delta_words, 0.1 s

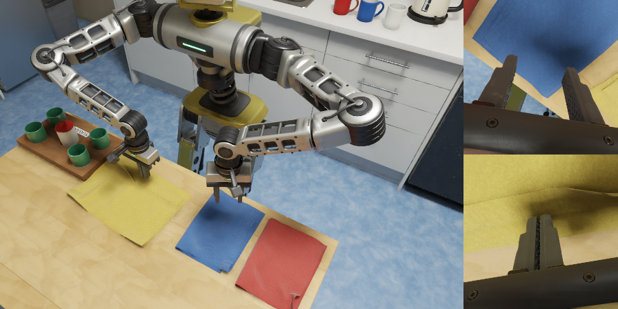R -267 863 738, 0 100 0, -85 0 53, 2. L -1 779 582, 0 100 0, -100 0 1, 50. Base. Camera 1691, 1 72 69, 100 -1 0

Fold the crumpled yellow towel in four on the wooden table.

R left 19 up 10 away 5 cw 6 open 4 L right 0 B500500500
